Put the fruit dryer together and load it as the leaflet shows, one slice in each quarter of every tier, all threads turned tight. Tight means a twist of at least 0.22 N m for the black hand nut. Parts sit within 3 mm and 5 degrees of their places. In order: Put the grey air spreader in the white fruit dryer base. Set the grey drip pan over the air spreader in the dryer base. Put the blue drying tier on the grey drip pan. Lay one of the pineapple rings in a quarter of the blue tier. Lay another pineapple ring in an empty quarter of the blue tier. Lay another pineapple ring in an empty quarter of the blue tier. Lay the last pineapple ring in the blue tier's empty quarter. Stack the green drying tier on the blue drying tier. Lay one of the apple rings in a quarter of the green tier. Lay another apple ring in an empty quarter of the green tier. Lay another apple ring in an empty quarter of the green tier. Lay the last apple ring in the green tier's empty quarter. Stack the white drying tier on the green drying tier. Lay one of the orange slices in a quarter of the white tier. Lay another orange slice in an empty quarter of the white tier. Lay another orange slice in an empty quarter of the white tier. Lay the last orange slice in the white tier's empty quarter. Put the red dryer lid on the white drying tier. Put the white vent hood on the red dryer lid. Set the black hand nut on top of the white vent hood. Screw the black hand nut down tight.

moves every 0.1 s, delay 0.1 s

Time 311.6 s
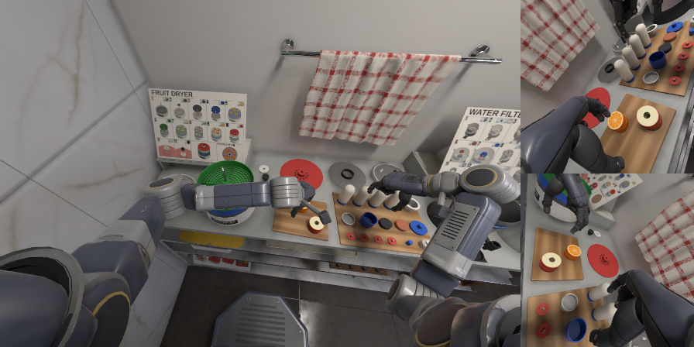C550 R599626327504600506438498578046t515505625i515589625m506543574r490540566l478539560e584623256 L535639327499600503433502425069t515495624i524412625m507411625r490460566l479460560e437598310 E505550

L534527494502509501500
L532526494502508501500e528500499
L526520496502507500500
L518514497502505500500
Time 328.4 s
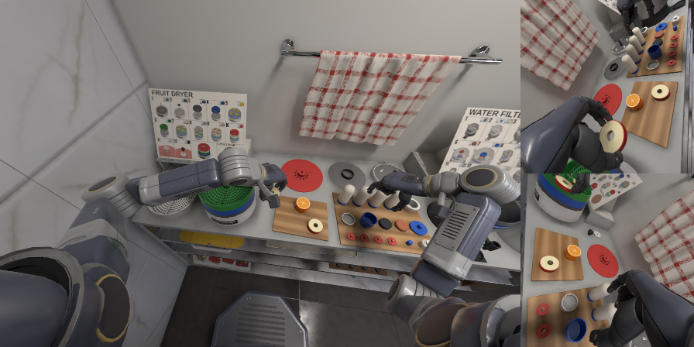C550 R599626327504600506438498578046t515505625i515589625m506543574r490540566l478539560e584623256 L505622333497600507422502437051t515488624i524423626m506423626r490458559l479459554e409590304 E505550

L450499509r500500501e464500467
L452504509m501501499e469501466
L458511507
L474523505
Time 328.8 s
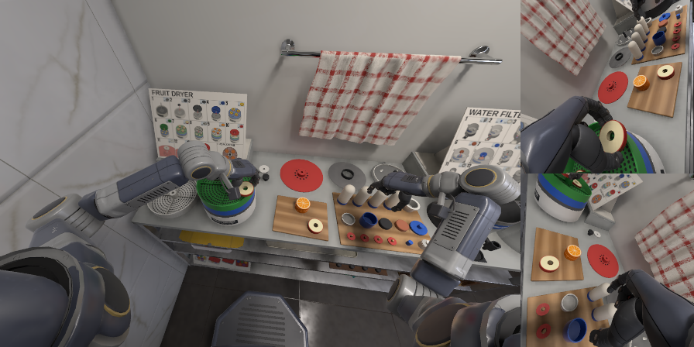C550 R599626327504600506438498578046t515505625i515589625m506543574r490540566l478539560e585623256 L483622337497600507422502437051t515489624i524423626m506423626r490458561l479459555e393590290 E505550

L489532502t501494500m500502500
L497528500t501493500i499504500m500503500r500500499
L500519499r500500498l500500499
L500509499i499504499
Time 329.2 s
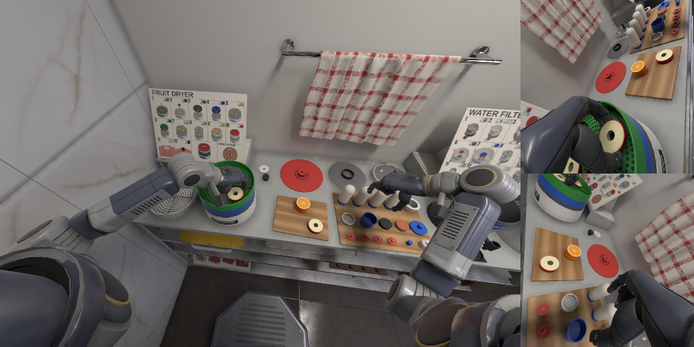C550 R599626327504600506438498578046t515505625i515589625m506543574r490540566l478539560e585623256 L476634339497600507422502437051t515488625i524423626m507422625r490458561l479459555e390596280 E505550

hold
Lt500495499m500502499
Li500503500r500500501
Lt500494500
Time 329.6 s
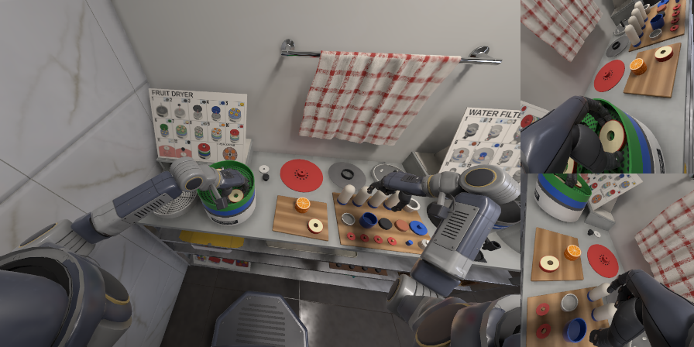C550 R599626327504600506438498578046t515505625i515589625m506543574r490540566l478539560e585623256 L476636339497600507422502437050t515488625i523423625m507423625r490458559l478459554e391597279 E505550

Lt500493500
L501500498
Lt501494500r500500499
hold
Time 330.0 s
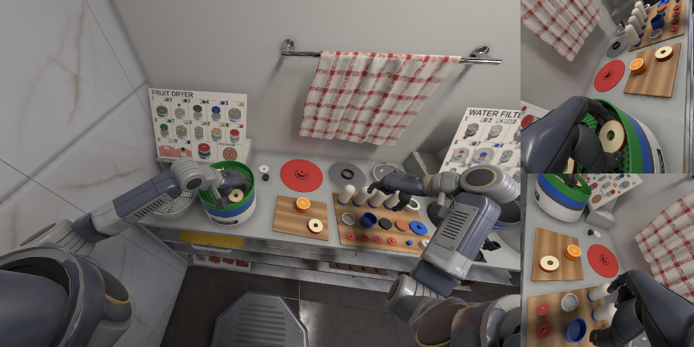C550 R599626327504600506438498578046t515505625i515589625m506543574r490540566l478539560e585623256 L476636339497600507422502437051t515488624i524423626m507422625r490458560l478459554e391597279 E505550

L500499499
hold
hold
R491503498 Lt500497500i500502500m500501500
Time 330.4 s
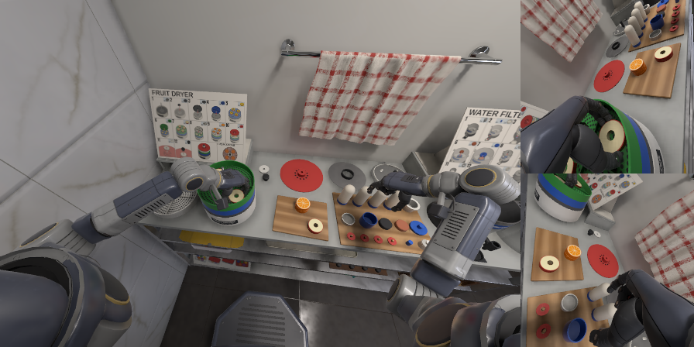C550 R599626327504600506438498578046t515505625i515589625m506543574r490540566l478539560e585623256 L476636338497600507422502437051t516488625i524423626m507422625r490459559l478459554e391597280 E505550

R481508497 Lt499500500i500501500m500501500
R470513497 Lt500502500i500498500m500498500
R462516496 Lt500503500i500497500m500497500
R458518495 Lt500503500i500496500m500496500
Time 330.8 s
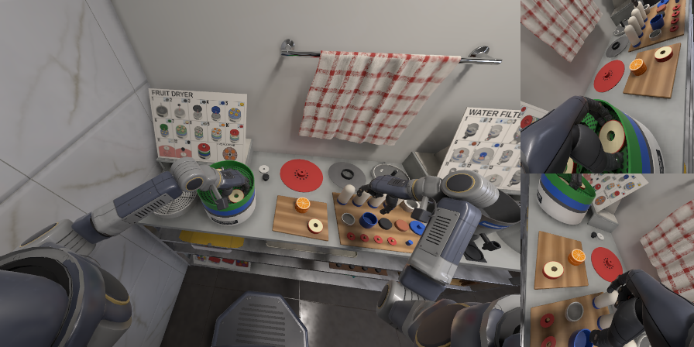C550 R589631326504600506438498578046t515505625i515589625m506543574r490540566l478539560e579626254 L476636338497600507422502437054t515490625i524421626m507421625r490459559l478459554e391597280 E505550

R456519495 Lt500507500i500490500m500491500r500500502l500500501
R457520496 Lt500504500l500501503
R457520496 L500498499l501502503
R457520495 L500489499r500500502l501501503
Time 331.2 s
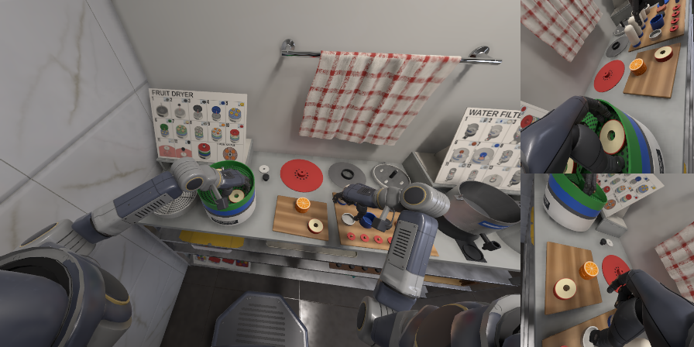C550 R570640325505600506438499578046t515505625i515589625m506543574r490540566l478539560e566632246 L476636338497600507422502437068t515495625i524412626m507413625r490459561l478460556e391597280 E505550

R459521495 L500477499r500500502l501501502e497486510
R467526496 L500464499r500500502l500500502e497479515
R477530497 L500454499r500500502e498476517
R488527498 L499450499e497473516
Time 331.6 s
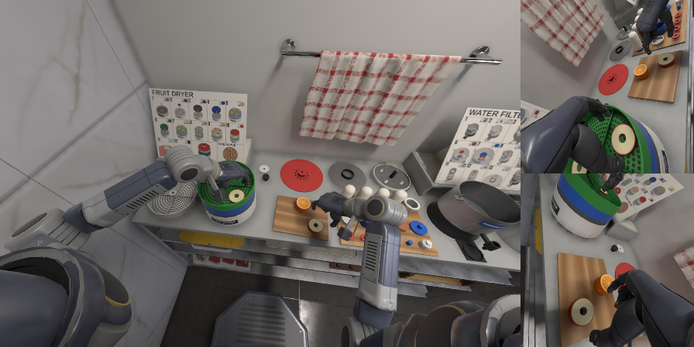C550 R553652323505600505438499578046t515505625i515589625m506543574r490540566l478539560e553634235 L476621339497600507422502437069t515495625i524411626m507412625r490459564l479461559e390589285 E505550

R497520499 L493452501t500497500i500503500m499504500r500501502l500500501
R500511499 L477465506t500489500i500511500m499512500
L461480510
R500499499 L452493512499497499500t500491500i500505500m500505500
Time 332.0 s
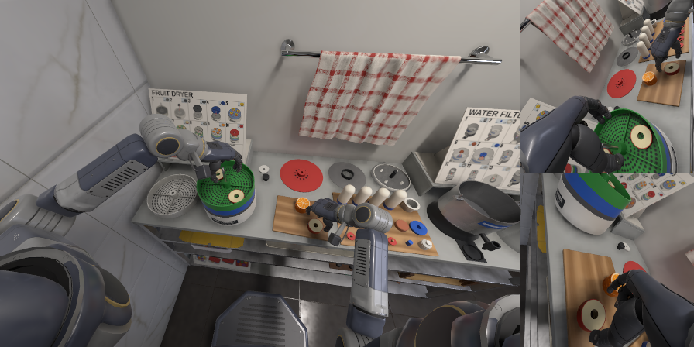C550 R552658323504600505438498578046t515505625i515589625m506543574r490540566l478539560e550634233 L469607341497600507422502437056t515489625i524418626m506419625r490460566l478461560e387582286 E505550

L451501513499494497500t500498500i500504500m500502500e487506471
L457507512499489495500t500502500i500501500e490509471
L466509509498485494500t500498499i499504499m500503499r500500499l501500499
L472510507498484494500t500498500i500501500m500501500r500500501l501500500
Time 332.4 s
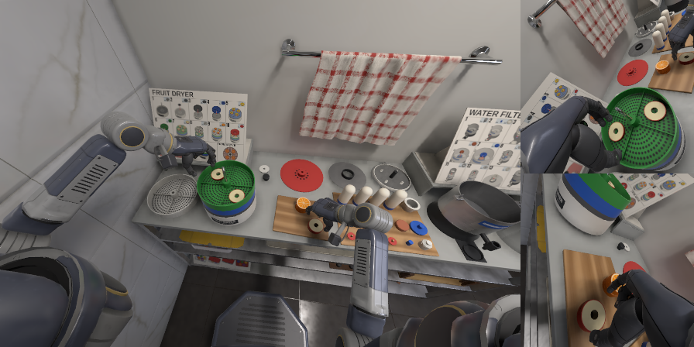C550 R552658323505600506438498578046t515505625i515589625m506543574r490540566l478539560e551634233 L450608346502600505431505428048t515486625i524422626m506423625r490460566l478461560e381584274 E505550

L474510507498484494500t500496500i500503500m500501500r499500500
L474510507498483493500t500499500i500499500m500499501r500500501
L474510506498483493500
L474510505498484494500i500499500
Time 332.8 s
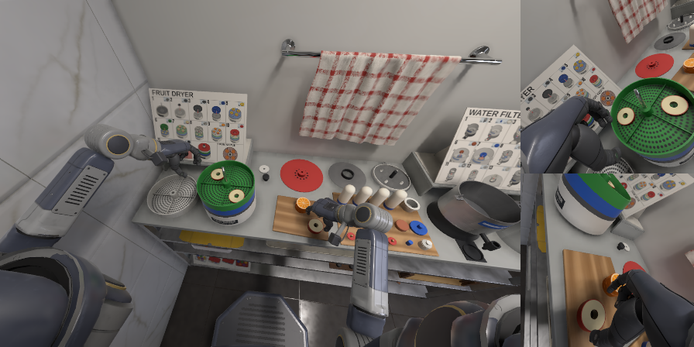C550 R552658323504600506438498578046t515505625i515589625m506543574r490540566l478539560e551634233 L438612350512599503452509413043t515482624i524424625m506424625r490460566l479461560e381591265 E505550

L475510506498484494500e501508486
L475510506498483494500e501507487
L475510506498483494500e503509489
L475510506498484493500e504509490
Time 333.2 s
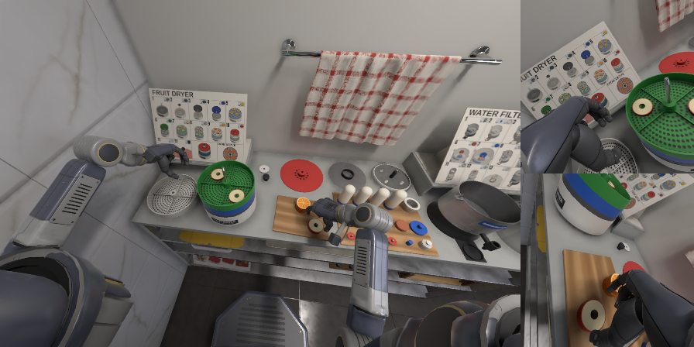C550 R552658323505600506438498578046t515505625i515589625m506543574r490540566l478539560e551634233 L427617353521598504476509403044t515482624i524424625m506423626r490460566l479461560e382595258 E505550

L475510506498484493500e504508491
L475510505498483494500e504508492
L475510505498483494500e504508494
L474511506498484493500e504508495
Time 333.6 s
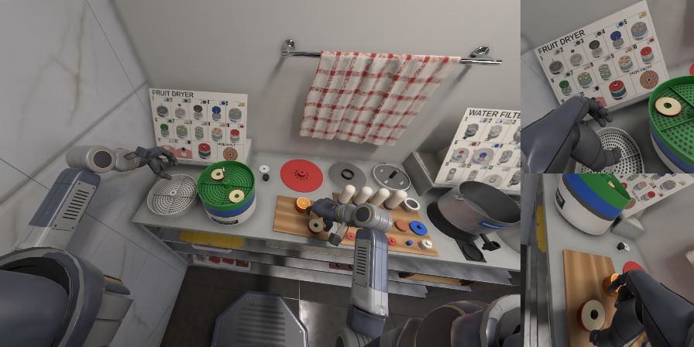C550 R552658323505600506438498578046t515505625i515589625m506543574r490540566l478539560e551634233 L416622356530595507502507400044t515482624i524424625m506423626r490460566l479461560e384599254 E505550

L475514506499484493500e505508496
L476523505499484494500
L478532504498485495500
L484538503498489496500
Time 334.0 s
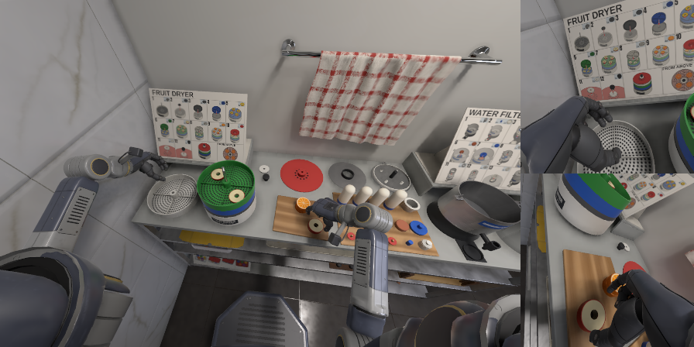C550 R552658323505600506438498578046t515505625i515589625m506543574r490540566l478539560e551634233 L405631359537592513527502404044t515482624i524424625m506423626r490460566l479461560e386603252 E505550

L491540502499493498500
L495541500500496499500e512514497
L498539499e511511497
L500532499e509509499
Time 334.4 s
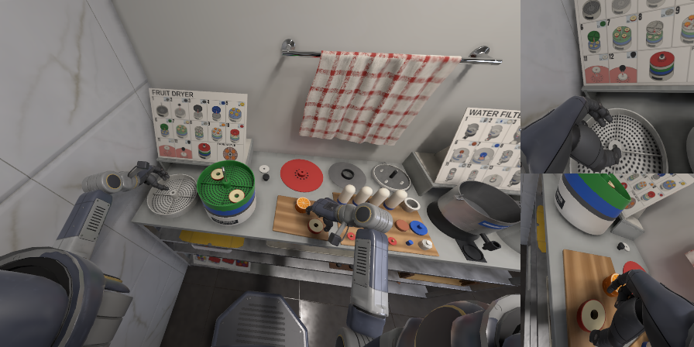C550 R552658323505600506438498578046t515505625i515589625m506543574r490540566l478539560e551634233 L400649360540591515536499407044t515482624i524424625m506423626r490460566l479461560e392610250 E505550

L501523499
L501511499
L501502499
hold
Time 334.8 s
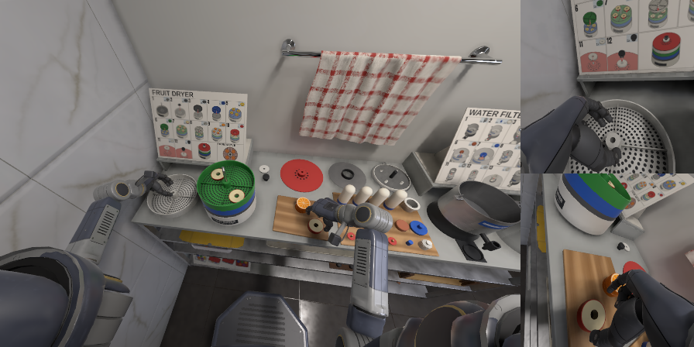C550 R552658323505600506438498578046t515505625i515589625m506543574r490540566l478539560e551634233 L400657360539591515536500407044t515482624i524424625m506423626r490460566l479461560e395613250 E505550

hold
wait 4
R503508498 L501498499
R504517498
R503518498
